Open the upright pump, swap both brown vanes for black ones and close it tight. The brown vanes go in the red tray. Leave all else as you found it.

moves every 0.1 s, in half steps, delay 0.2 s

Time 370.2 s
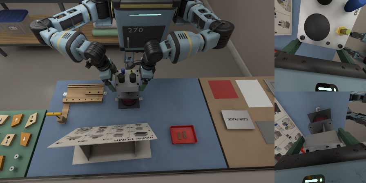C558 R471660357526596501496500600107e389609395 L505658358477597500493499600107e591600381

R535490509 L463486503
R535494509 L465490503
R537496509 L465494503
R535498507 L466494501
R535498507 L464496501e494502499
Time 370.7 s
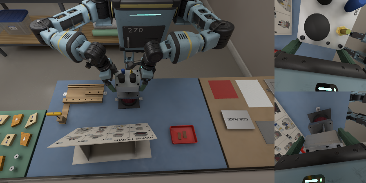C558 R471661357526596501496501600107e389610395 L505659358477597499493499600107e591600381

R535500509 L463496503e494502499
R535502509 L465498503e498502500
R537504509 L465500503
R535504507 L465500503
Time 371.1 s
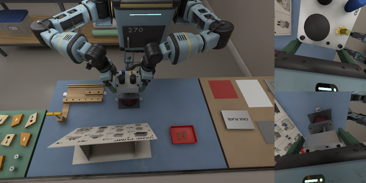C558 R471663357526596501496501600107e389611395 L505661358477597499493499600107e591600381

R535502507 L463498503
R535502509 L463498503
R535500509 L463496503
L465494503
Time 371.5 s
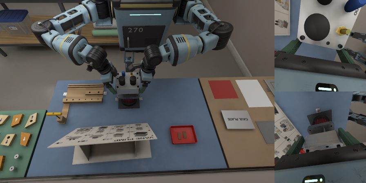C558 R471666357526596501495501600107e389612395 L505664358477597499493499600107e591601381

R535492507
hold
hold
L463484503498500516504
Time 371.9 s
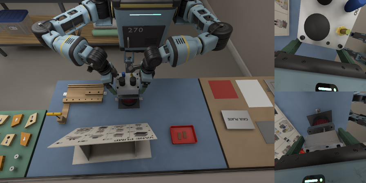C558 R471667357527596501495501600107e389613395 L505665358477597499493499600107e591602381

Le496496499
hold
L466484501
hold
hold
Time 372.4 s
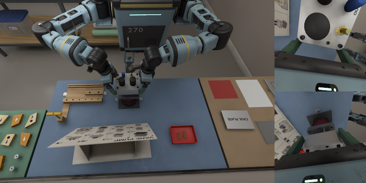C558 R471667357526596501495500600107e389613395 L505665358477597500493499600107e591601381

R533496507 L467496504
R531506508 L469504504
R529512508 L473510504
R525510505 L475506503
R524506505 L477504503
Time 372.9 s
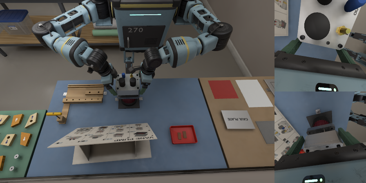C558 R471670357527596501495500600107e389614395 L505668358476597499493499600107e591602381

R522502505 L479502503
R519498507 L481498504
R519496507501498490500 L481494504
L481492504
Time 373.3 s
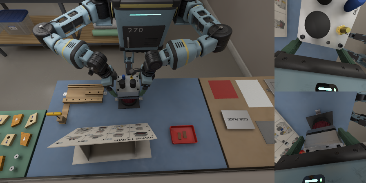C558 R471673357529596501495500600107e389616396 L505671358474597499493499600107e592604381

R520492505
R519492507 L481490504497502508508
R519494507 L479492503497502508506
R519496509
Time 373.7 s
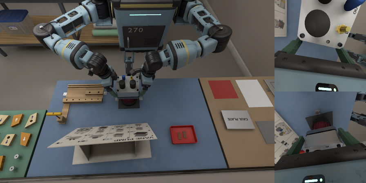C558 R471674357529596501496500600105e389616396 L506672358474597498492500600106e592604381

R522496505 L479496503501500508508
R522498505 L481498504501500510507
R522500505
R522502505 L481502504
